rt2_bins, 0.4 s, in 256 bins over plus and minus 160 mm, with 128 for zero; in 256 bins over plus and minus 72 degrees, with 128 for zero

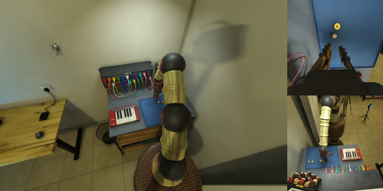R 548 -344 93, 0 1 -100, -95 32 0, 27. Base. Camera 43 143 961, 54 -35 -77, -55 -84 0

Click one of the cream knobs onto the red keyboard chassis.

0 122 106 109 128 128 128 203 128 128 128
